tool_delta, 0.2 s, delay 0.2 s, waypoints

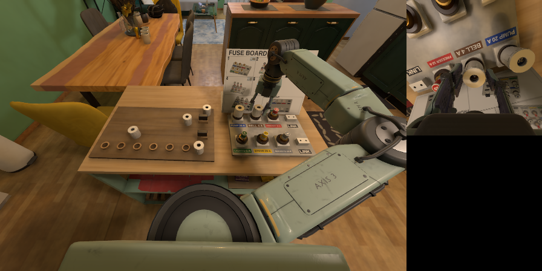R 261 445 490, 0 100 0, -93 0 37, 50. Base. Head 1 53. Camera 537, 0 80 60, 100 0 0

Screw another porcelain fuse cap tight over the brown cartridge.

R500500500500500390500 B500500500 E503497
